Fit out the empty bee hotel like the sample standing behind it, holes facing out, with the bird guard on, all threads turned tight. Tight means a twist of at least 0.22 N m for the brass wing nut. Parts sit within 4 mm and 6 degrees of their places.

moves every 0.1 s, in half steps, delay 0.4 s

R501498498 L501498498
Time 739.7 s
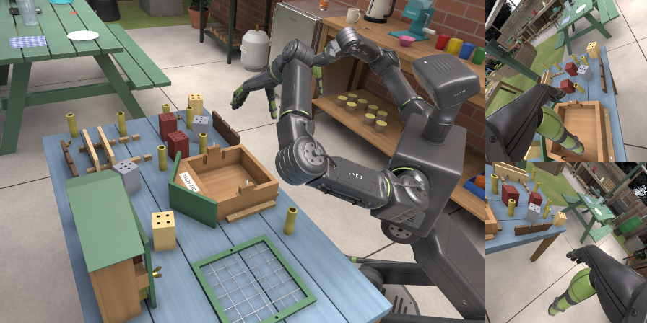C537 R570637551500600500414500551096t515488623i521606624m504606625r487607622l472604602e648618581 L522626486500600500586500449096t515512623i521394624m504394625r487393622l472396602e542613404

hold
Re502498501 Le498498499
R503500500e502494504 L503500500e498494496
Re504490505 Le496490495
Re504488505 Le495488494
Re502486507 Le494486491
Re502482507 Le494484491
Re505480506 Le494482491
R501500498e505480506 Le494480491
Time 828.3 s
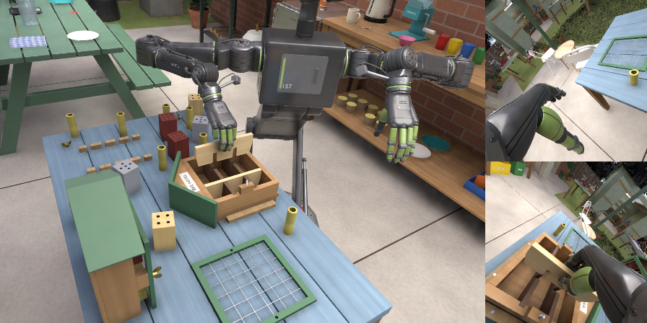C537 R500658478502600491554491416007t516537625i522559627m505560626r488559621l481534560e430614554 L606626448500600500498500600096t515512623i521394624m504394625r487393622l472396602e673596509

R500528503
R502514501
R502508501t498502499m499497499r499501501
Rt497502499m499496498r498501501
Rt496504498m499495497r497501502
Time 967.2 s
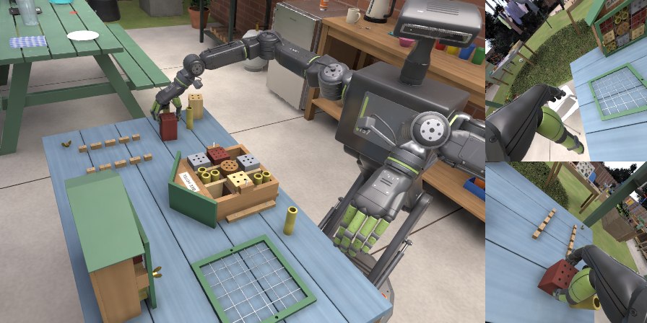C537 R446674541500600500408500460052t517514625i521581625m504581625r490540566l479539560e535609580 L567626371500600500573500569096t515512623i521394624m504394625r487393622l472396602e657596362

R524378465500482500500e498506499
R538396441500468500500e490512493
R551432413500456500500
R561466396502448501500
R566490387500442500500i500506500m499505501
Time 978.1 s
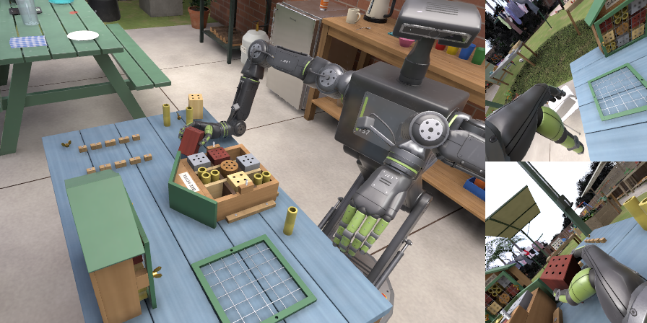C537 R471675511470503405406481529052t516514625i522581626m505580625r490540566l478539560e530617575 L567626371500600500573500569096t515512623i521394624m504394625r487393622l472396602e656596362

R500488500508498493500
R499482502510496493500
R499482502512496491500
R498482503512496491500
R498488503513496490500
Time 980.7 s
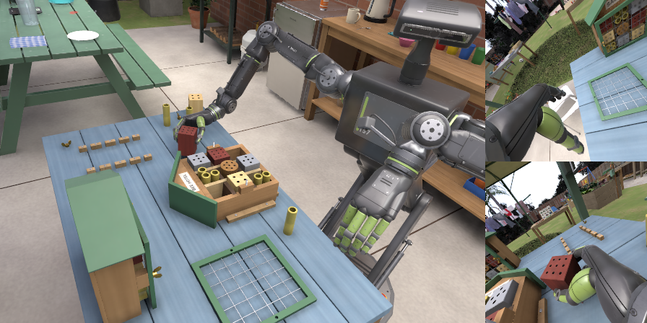C537 R467677513488542410401497512052t516514625i522581626m505580625r490540566l478539560e536602579 L567626371500600500573500569096t515512623i521394624m504394625r487393622l472396602e657596362

R501504498
R503502500
R504502501
R503504500
R502504501
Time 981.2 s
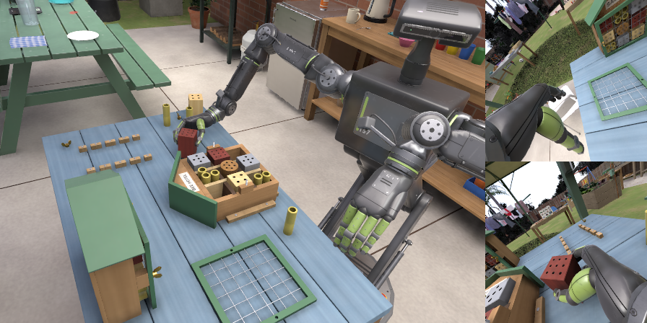C537 R467680513488542410401497512052t516514625i522581626m505580625r490540566l478539560e535604579 L567626371500600500573500569096t515512623i521394624m504394625r487393622l472396602e657596362

R503504500
R503496500
hold
hold
hold
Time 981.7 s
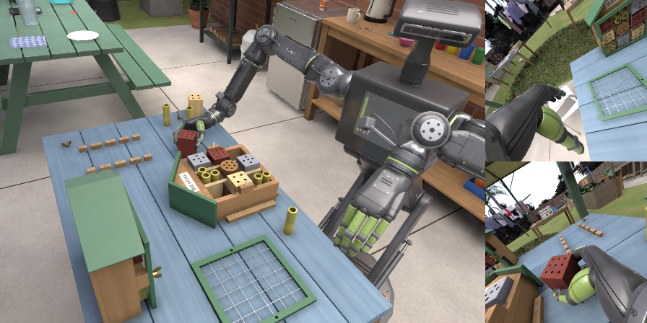C537 R467681513488542410401497512052t518514625i522581626m505580625r490540566l478539560e534605579 L567626371500600500573500569096t515512623i521394624m504394625r487393622l472396602e657596362

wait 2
Rt500506500i499501500m499501501
Rt500501500i499500500m500500501
Rt500498500i500502500m500502500
Rt500496500i501503500m500503499
Rt500490500i501509500m500509499
R503498500t499490500i501508500m501508500
Rt498493499
Rt498498499
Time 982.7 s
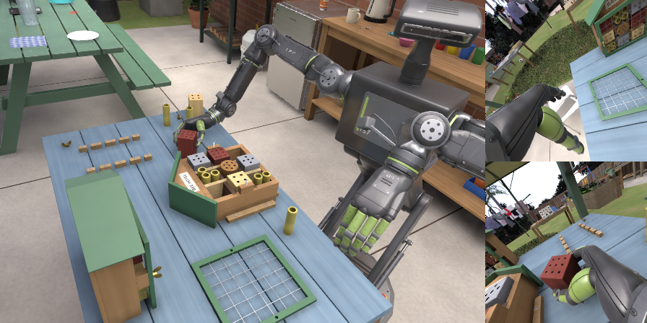C537 R467681513488542410401497512054t518513625i521582626m505582626r490540566l478539560e534605579 L567626371500600500573500569096t515512623i521394624m504394625r487393622l472396602e657596362

Ri501500500
hold
hold
hold
R503488500
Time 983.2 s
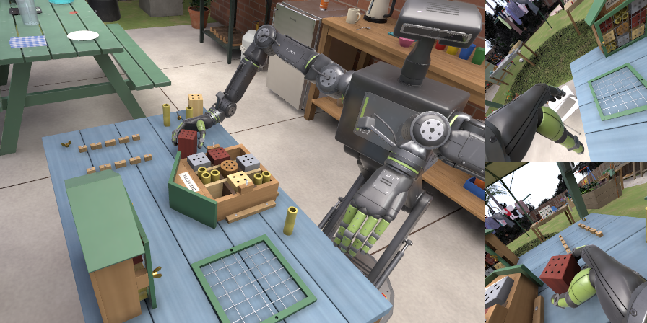C537 R467681513488542410401497512072t516503624i523591626m506590625r490540566l478539560e534605579 L567626371500600500573500569096t515512623i521394624m504394625r487393622l472396602e657596362

R503468500
R503440500
R503414500503498500500
R503400500511498498500
R501400498527496498500
R502414497534494498500
R502438497531494499500
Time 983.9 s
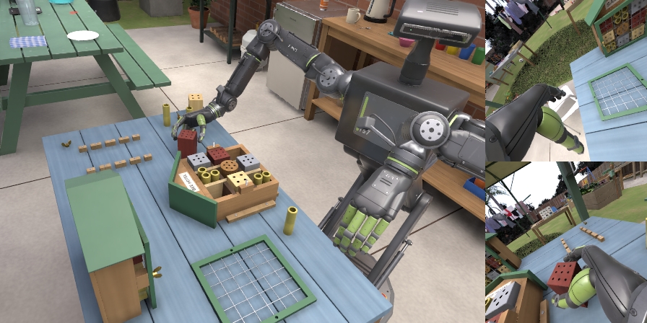C537 R467673513488542410401497512072t516503624i524591626m506590625r490540566l478539560e537600580 L567626371500600500573500569096t515512623i521394624m504394625r487393622l472396602e657596362

R501466496521496499500
R500484497510498500500
hold
R503498500
hold
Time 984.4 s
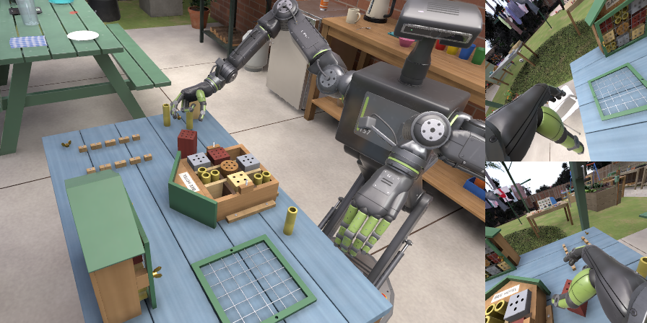C537 R467652513492563422400497507072t516503624i524591626m506590625r490540566l478539560e547581579 L567626371500600500573500569096t515512623i521394624m504394625r487393622l472396602e657596362

hold
hold
R500498503502500501500
R495500506505500504500
R490504513511500506500
R485506516514502508500
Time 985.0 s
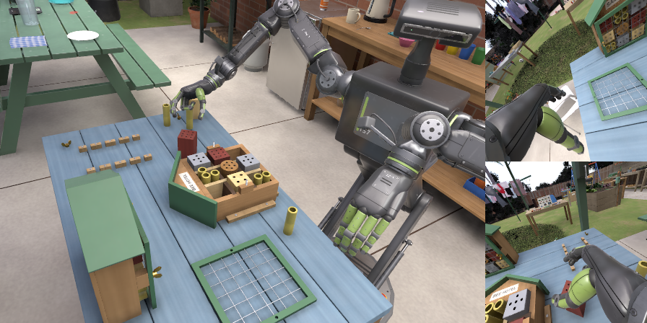C537 R467652513493564424400497506072t516503624i524591626m506590625r490540566l478539560e547578578 L567626371500600500573500569096t515512623i521394624m504394625r487393622l472396602e656596362

R483508520518502509500
R482512524523500510500
R482514527526498509500
R483516525530496507500e499534514
R483520522531492506500e498536513
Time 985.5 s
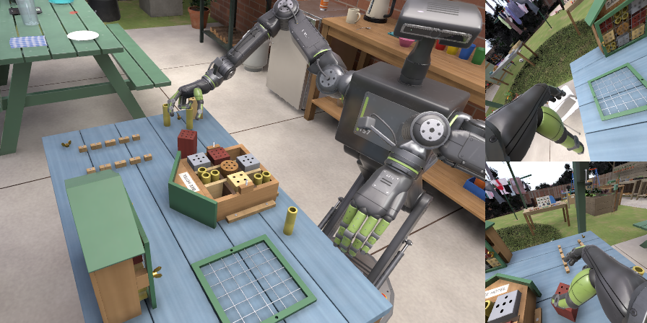C537 R464653516489570429401491507072t516503624i524591626m506590625r490540566l478539560e547581580 L567626371500600500573500569096t515512623i521394624m504394625r487393622l472396602e656596362

R487522520532488504500e493544512
R491524516534482501500e490548510
R497520508534476498500e490546507
R503520500532470497500e488544503
R508516493532464497500e483544500
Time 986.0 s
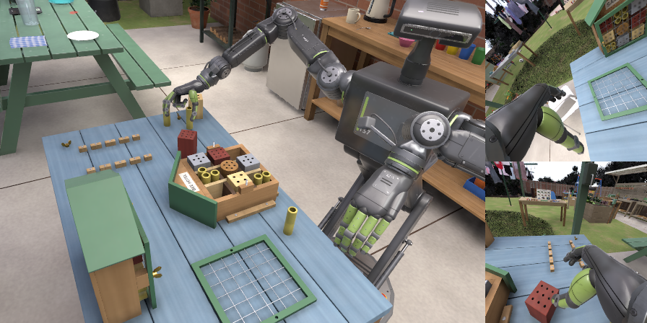C537 R459660524487585449401484498072t516503624i524591626m506590625r490540566l478539560e548590584 L567626371500600500573500569096t515512623i521394624m504394625r487393622l472396602e657596362

R512510487530458497500e482540497
R516502479525452497500e480536493
R518498476521448499500e476538489
R519488472517444500500e477530487
R521480469516442502500e475526486
